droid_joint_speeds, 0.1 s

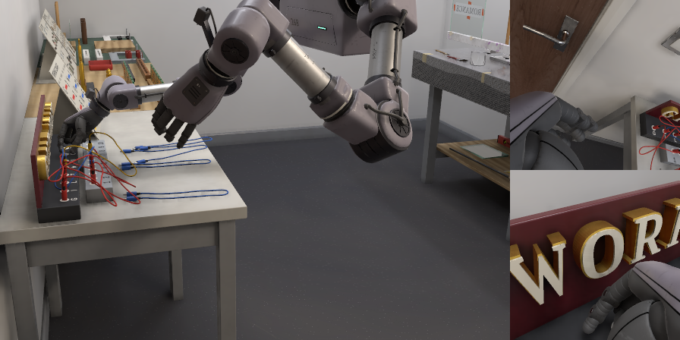R joints 10 32 74 24 -43 67, 566 -534 69, 44 39 -81, 52 -84 -13, 10, tips 15 29 124, 22 64 126, 5 43 74, -11 40 66, -27 37 60. L joints 29 38 112 84 -100 69, 498 250 369, -33 -83 -46, -84 3 55, 96, tips 15 12 123, 26 -105 124, 5 -106 125, -16 -106 122, -40 -102 103. Torso joints 586. Base. Camera 905 1316 648, -43 -84 -34, -89 46 0

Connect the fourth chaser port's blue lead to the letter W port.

[-0.01, -0.29, 0.10, -1.21, -0.20, 0.39, 0.90, 0.000, 0.000, 0.000, 0.000, 0.000, 0.000, 0.000, 0.000, 0.000, 0.000, 0.000, 0.000, 0.000, 0.000, 0.000, 0.00, 0.00, 0.00, 0.00, 0.00, 0.00, 0.00, 0.000, 0.000, 0.000, 0.000, 0.000, 0.000, 0.000, 0.000, 0.000, 0.000, 0.000, 0.000, 0.000, 0.000, 0.000, 0.000, 0.000, 0.000, 0.00]
